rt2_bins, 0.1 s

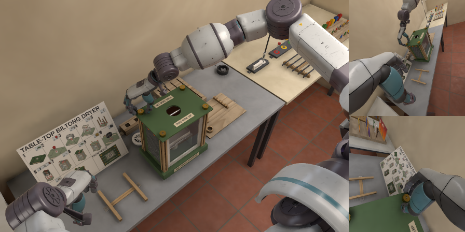R 758 120 298, -1 -1 -100, 71 70 -2, 36, tips 22 30 153, 34 86 154, 9 86 154. L 457 520 439, 0 0 -100, -70 71 0, 77, tips 21 -9 154, 30 -106 155, 6 -107 154. Base. Camera 11 572 1241, 50 -43 -75, -65 -76 0

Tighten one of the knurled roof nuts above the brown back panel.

0 128 128 128 128 128 128 188 128 130 128 128 126 128 128 126 128 128 128 128 128 128 128 91 128 128 128 128 128 128 128 128 128 128 128 128
